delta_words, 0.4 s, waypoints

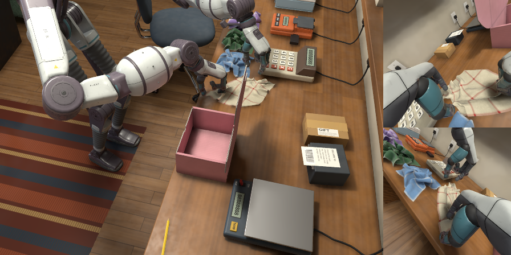R 86 969 1057, 0 100 1, 99 0 14, 28, tips 21 25 153, 22 91 155, 8 54 93. L 259 914 1140, 0 100 -1, -72 1 69, 27, tips 21 -25 153, 22 -91 155, 8 -54 93. Base. Camera 1743, 0 75 66, 100 0 0

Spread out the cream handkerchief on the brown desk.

R down 5 open 1t500500500i500500500m500500501 L right 0 open 1t500500500i500500500m500500500 B500500500
